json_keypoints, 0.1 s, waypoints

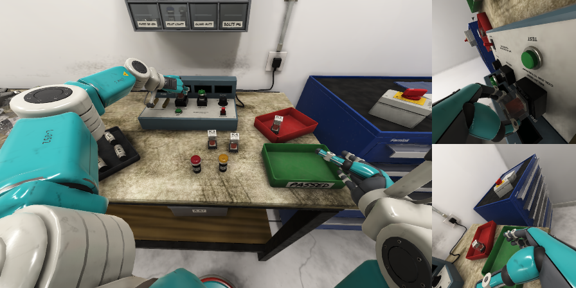R 358 -7 1046, 56 82 -14, 73 -56 -39, 63, tips 10 -8 81, 14 69 82, 3 70 83, -8 70 80, -19 69 68. L 433 459 1003, 66 48 -58, -57 82 2, 23, tips 10 -15 82, 15 -47 82, 4 -47 82, -6 -27 38, -14 -27 34. Camera 110 53 1226, 58 44 -69, 60 -80 0
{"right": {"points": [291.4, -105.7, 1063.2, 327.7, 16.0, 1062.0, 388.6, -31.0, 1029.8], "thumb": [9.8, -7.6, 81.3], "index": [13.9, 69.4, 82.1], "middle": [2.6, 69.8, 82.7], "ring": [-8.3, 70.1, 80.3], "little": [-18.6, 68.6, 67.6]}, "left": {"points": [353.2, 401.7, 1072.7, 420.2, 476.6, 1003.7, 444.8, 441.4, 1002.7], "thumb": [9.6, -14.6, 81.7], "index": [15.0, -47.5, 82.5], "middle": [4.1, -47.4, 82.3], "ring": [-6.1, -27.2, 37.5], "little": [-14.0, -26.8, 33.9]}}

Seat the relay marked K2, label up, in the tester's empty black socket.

{"right": {"points": [291.6, -105.7, 1063.0, 327.9, 16.0, 1061.9, 388.8, -31.0, 1029.7]}, "left": {"points": [352.6, 402.1, 1071.6, 424.2, 470.8, 1002.5, 440.5, 447.3, 1002.1], "thumb": [9.8, -14.6, 81.6], "index": [15.0, -46.4, 82.4], "middle": [4.1, -46.4, 82.3], "ring": [-6.2, -26.4, 38.2], "little": [-13.8, -26.8, 33.9]}}
